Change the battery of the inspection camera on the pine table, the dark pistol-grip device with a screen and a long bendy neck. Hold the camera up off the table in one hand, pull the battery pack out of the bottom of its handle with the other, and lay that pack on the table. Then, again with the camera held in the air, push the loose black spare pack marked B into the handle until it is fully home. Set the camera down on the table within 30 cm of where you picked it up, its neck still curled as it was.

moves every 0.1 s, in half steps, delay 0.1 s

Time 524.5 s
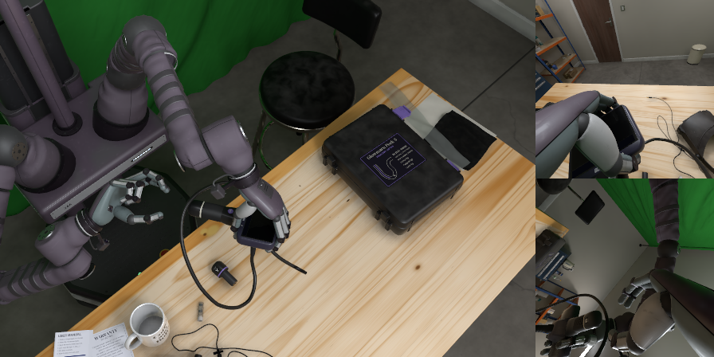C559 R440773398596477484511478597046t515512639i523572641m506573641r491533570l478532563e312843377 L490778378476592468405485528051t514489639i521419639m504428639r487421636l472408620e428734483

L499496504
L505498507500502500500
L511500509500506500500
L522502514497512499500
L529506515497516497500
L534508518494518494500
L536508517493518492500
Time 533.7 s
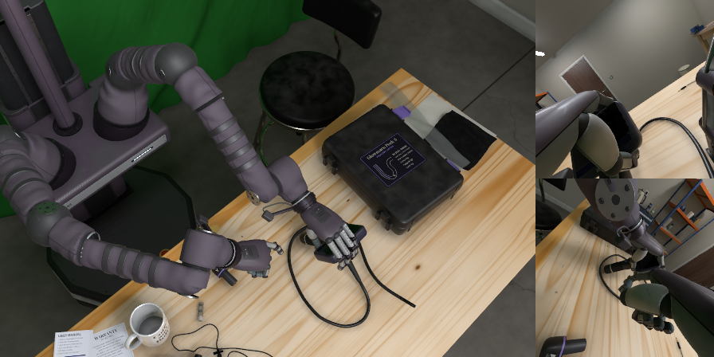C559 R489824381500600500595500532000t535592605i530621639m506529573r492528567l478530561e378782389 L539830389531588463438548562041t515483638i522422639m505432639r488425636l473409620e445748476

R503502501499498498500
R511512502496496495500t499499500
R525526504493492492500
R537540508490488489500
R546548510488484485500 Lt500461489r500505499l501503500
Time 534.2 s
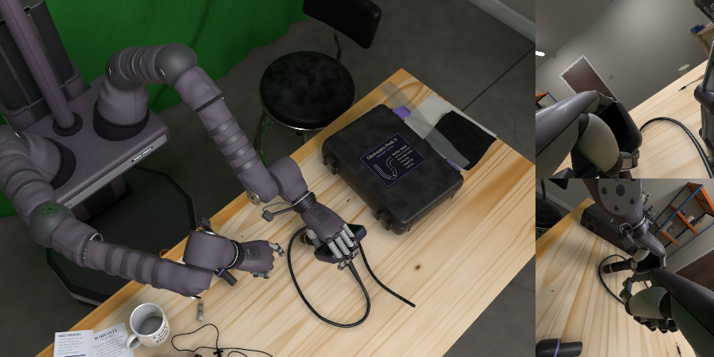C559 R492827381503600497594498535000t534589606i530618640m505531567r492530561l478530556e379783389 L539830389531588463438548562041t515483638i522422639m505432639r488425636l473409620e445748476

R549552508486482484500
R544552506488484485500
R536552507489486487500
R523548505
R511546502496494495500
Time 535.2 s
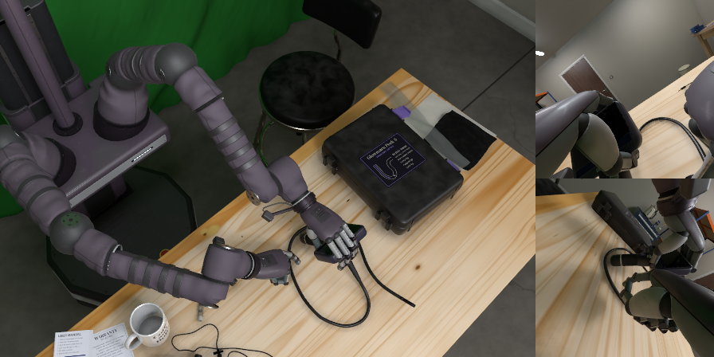C559 R504849382516598489587492548000t534589606i530618640m505531567r492530561l478530556e385798391 L539830389531588463438548562041t515483638i522422639m505432639r488425636l473409619e445748476

R485516499
R480506496
R478500493
R478498491
R478498486
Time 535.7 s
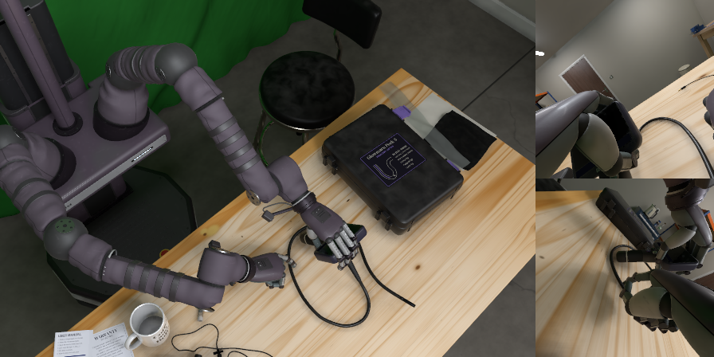C559 R501852381516598488587491548000t534589606i530619640m505531567r492530561l478530556e382799388 L539830389531588463438548562041t515483638i522422639m505432639r488425636l473409619e445748476

R478498486i500497501
R478498484
R478498486i500496501
R478498486
R480498484i500496501
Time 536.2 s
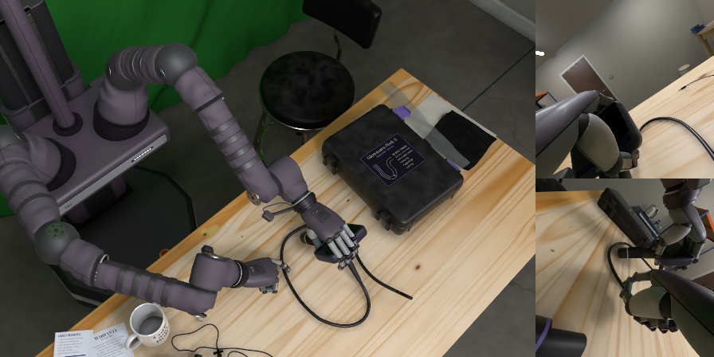C559 R497852378516598488587492548000t534589606i529619639m505531567r492530561l478530556e378798385 L539830389531588463438548562041t515483638i522422639m505432639r488425636l473409619e445748476

R480498484i500496502
R482498485
R481498483i500496502
R481498483
R481498481i500495501
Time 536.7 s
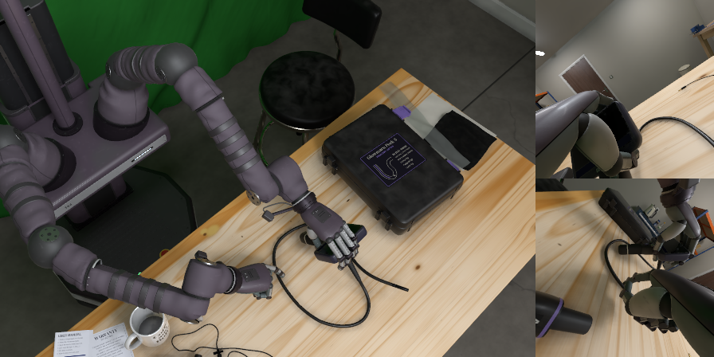C559 R493852374516598489587491548000t534589606i529619640m505531567r492530561l478530556e374798383 L539830389531588463438548562041t515483638i522422639m505432639r488425636l473409619e445748476

R481498483
R481498481
R482498485
R485498488
R491498493i501496502
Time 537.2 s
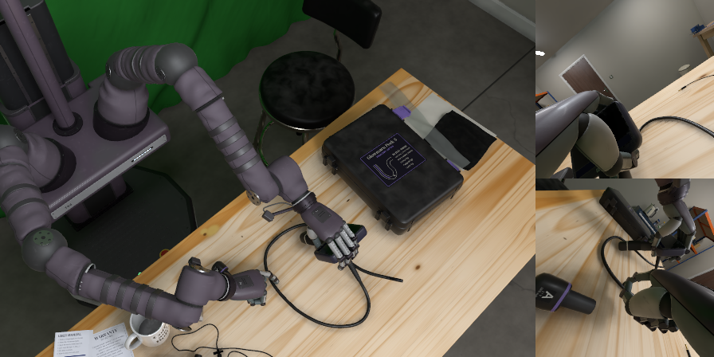C559 R489852370516598489587491548000t534589606i529617640m505531567r492530561l478530556e371798381 L539830389531588463438548562041t515483638i522422639m505432639r488425636l473409619e445748476

R494498496
Ri501496502
hold
hold
R499490503
R499480504
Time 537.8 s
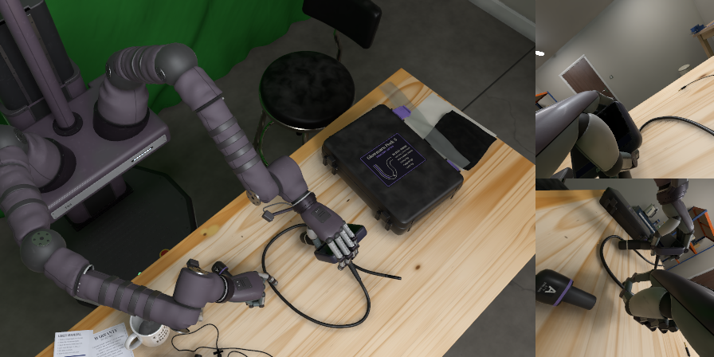C559 R489852369516598489587491548000t534589606i530618640m505531567r492530561l478530556e371798380 L539830389531588463438548562041t515483638i522422639m505432639r488425636l473409619e445748476

R501468510i500496501 L499498503
R504460518501500497500
R504464537502498495500i500502499
R504472556505498490500i500504499 L498498501502500495500
R504484573506496487500
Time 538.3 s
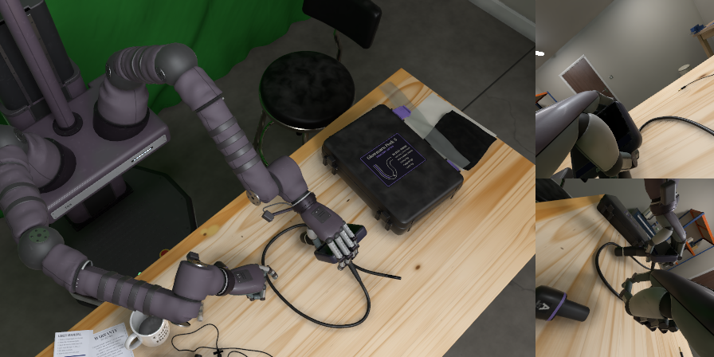C559 R490845373518598490587490548000t534589606i530615641m505531567r492530561l478530556e370795381 L539830389531588463438548562041t515483638i522422639m505432639r488425636l473409619e445748476

R505490581507496485500 L496500499502500495500
R508496584507496483500 L496500499502500495500
R512498583507496483500
R519504574507496485500
R529508566506496487500 L498500501503500497500
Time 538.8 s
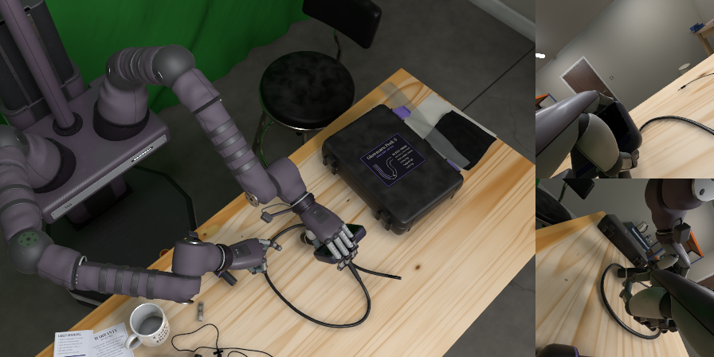C559 R492844390529596495584477550000t534589606i530617641m505531567r492530561l478530556e366795378 L539830389533587464439549562041t514483638i522422639m505432639r488425636l473409619e443748475

R537512559506498487500
R543514557506498487500
R544516554506498487500
R543516551506496487500
R537512544505498490500
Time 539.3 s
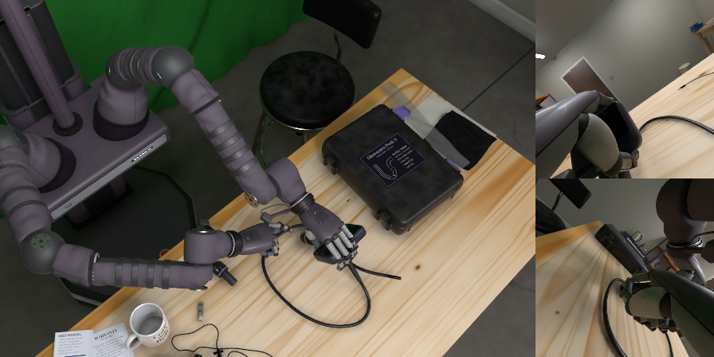C559 R502847403538593500580467550000t534589606i530617641m505531567r492530561l478530556e370800380 L538830388533587464439549563041t514483638i522422639m505432639r488425636l473409619e443748474

R528508533504498492500
R515504520
hold
R501500502499500498500
R498498501
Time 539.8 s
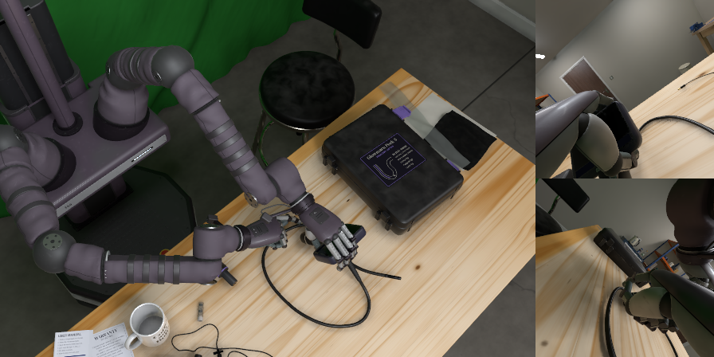C559 R507849409541591503578463550000t534589606i530617641m505531567r492530561l478530556e375805383 L538830388533587464439548563041t514483638i522422639m505432639r488425636l473409619e443748474

hold
R498498501
R498504501 Lm499504498l500504501
R499510503
R497516503
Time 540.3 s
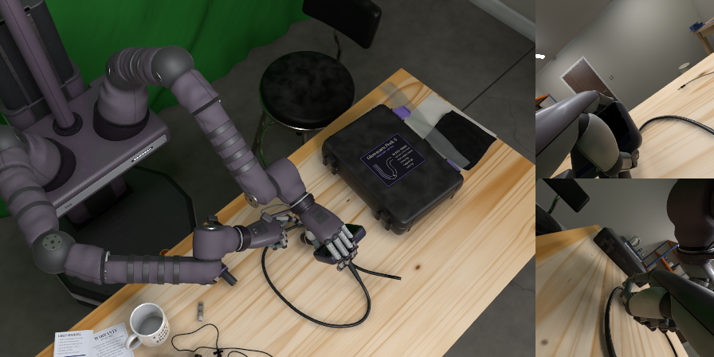C559 R507849409542591502578463550000t534589606i530617641m505531567r492530561l478530556e375805383 L538830388533588465439548563041t514483638i522422639m505432638r488425636l473409620e443748474

R497520503
R497520503
R499516503
R499514503
R498512501
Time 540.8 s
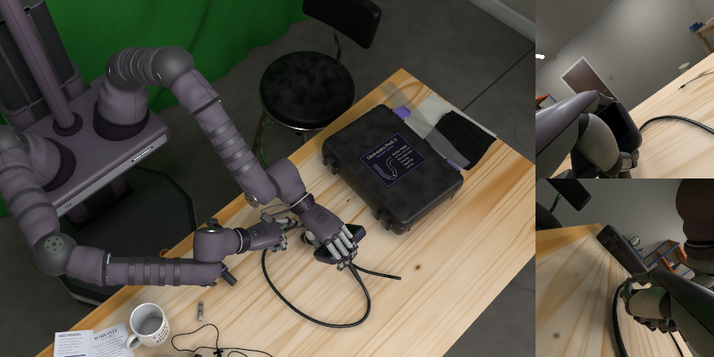C559 R507854409542591502578463550000t534589606i530618641m505531567r492530561l478530556e375808382 L538830388533588465439548563041t514483638i522422639m505432638r488425636l473409620e443748474

R498510501i500500499
R498506501
Ri499499500
hold
hold
R499504503
